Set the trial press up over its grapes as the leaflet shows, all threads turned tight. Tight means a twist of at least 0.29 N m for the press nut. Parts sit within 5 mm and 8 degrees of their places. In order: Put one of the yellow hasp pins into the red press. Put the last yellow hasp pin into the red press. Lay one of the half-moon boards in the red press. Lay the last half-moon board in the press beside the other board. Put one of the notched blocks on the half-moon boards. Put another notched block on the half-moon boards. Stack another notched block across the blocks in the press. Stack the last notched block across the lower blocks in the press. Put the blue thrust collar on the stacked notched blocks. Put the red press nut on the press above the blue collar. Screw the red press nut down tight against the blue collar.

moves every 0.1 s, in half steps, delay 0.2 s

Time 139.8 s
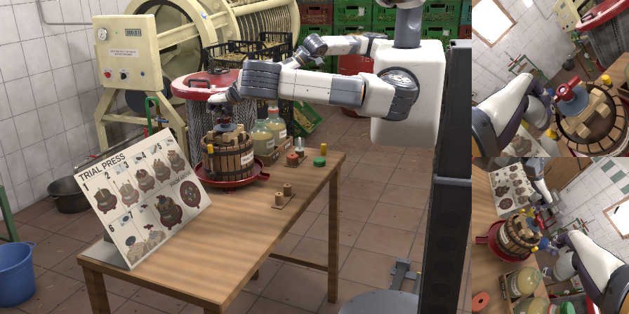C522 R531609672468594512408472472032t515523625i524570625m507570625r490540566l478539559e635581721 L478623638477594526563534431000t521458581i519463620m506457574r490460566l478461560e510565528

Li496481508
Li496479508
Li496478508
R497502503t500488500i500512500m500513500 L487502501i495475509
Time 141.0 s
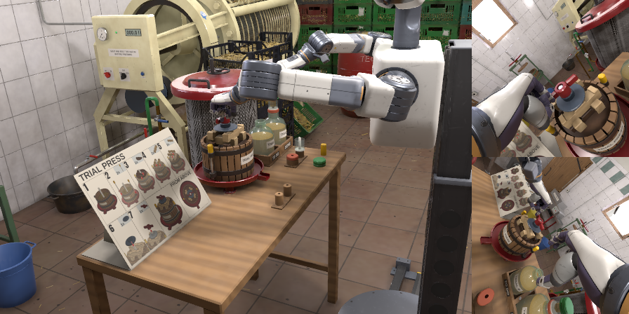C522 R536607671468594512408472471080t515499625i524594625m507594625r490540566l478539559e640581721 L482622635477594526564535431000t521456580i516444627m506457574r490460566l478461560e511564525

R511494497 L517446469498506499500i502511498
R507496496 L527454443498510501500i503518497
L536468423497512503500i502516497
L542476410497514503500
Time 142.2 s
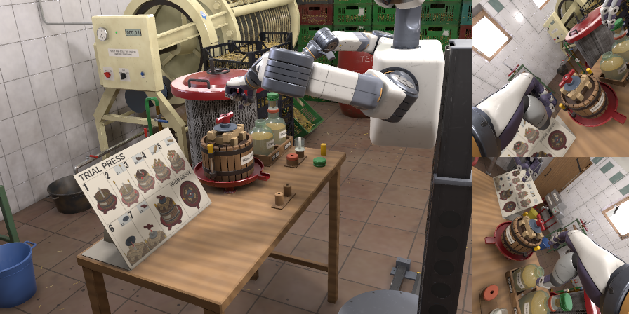C522 R540605669468594512408472472080t515499624i524594625m507594625r490540566l478539559e643580720 L497603606478594527550535421000t521456580i517453624m506457574r490460566l478461560e524553492

hold
hold
hold
Lt500499502i499496501m500500501
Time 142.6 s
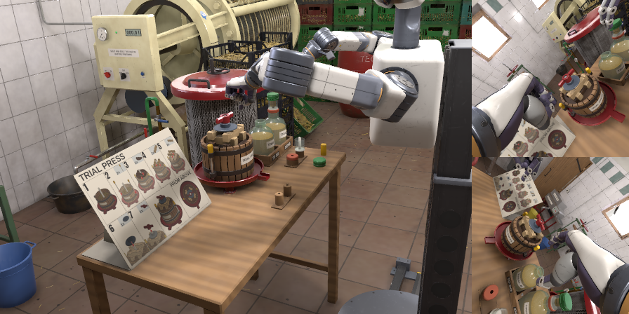C522 R540605670468594512408472472080t515499624i524594625m507594625r490540566l478539559e643580720 L497603606478594526550534420000t521456580i517453624m506457574r490460566l478461560e524553491

Lt499501517i498482504m499499510r500501505l500500501
Lt497518538i498463505m498488533r499498526l501503514
Lt495547540i502452501m498459547r498472550l499490538
Lt495550525i505458497m498446539r498443549l494457546
Lt497537507i504474496m499456518r499442528l493437528
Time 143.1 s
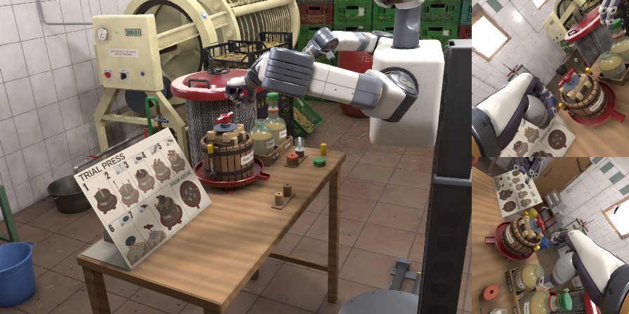C522 R540605670468594512408472472080t515499624i524594625m507594625r490540566l478539559e643580720 L497603606478594526550534420007t519463608i516430629m505453597r489461583l478464569e524553491

Lt499518498i503485496m500478502r499459505l496446504
Lm500487499l500477496
Lr500492498l501492497
Ll500495498
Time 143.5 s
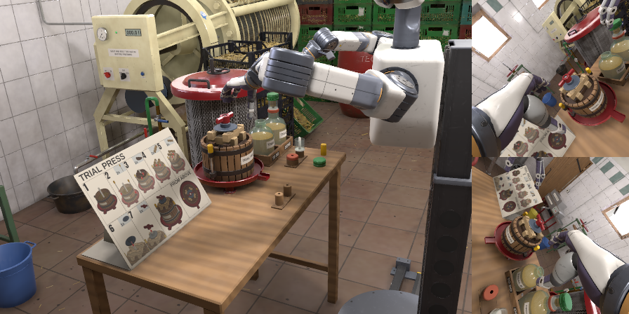C522 R540605670468594512408472472080t515499624i524594625m507594625r490540566l478539559e643580720 L497603606478594526550534420096t515510624i520396625m504401626r488399623l472402605e524553492

Lr500498500
hold
hold
hold
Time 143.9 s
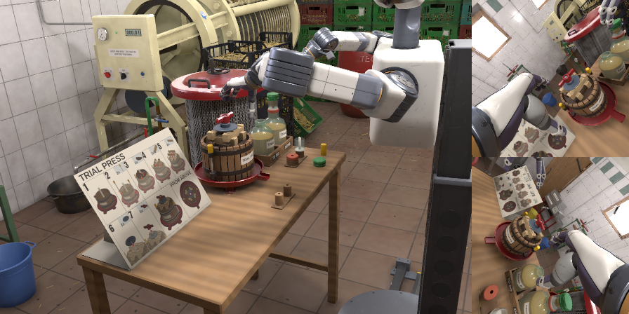C522 R540605670468594512408472472080t515499624i524594625m507594625r490540566l478539559e643580720 L497603606478594526550534420096t515512623i521394624m504394625r488393622l472396602e524553492

hold
hold
hold
hold
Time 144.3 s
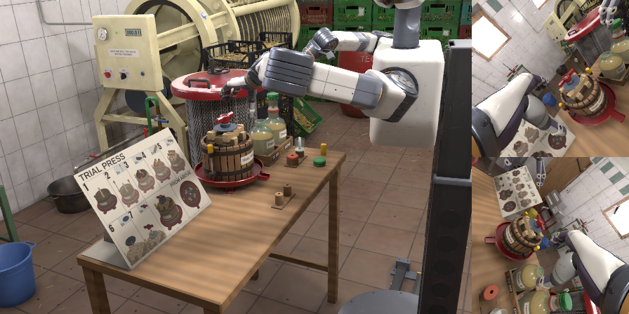C522 R540605670468594512408472472080t515499624i524594625m507594625r490540566l478539559e643580720 L497603606478594526550534420096t515512623i521394624m504394625r487393622l472396602e524553492

hold
hold
hold
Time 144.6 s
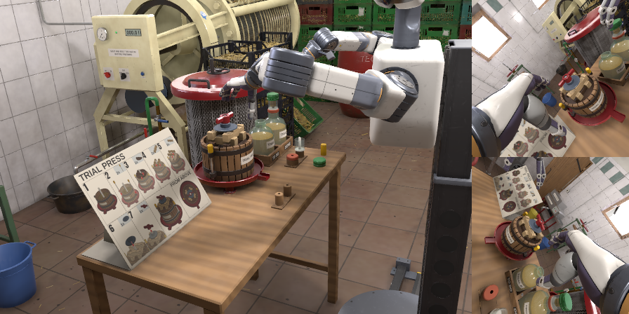C522 R540605670468594512408472472080t515499624i524594625m507594625r490540566l478539559e643580720 L497603606478594526550534420096t515512623i521394624m504394625r487393622l472396602e524553491

hold
hold
hold
hold
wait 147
done
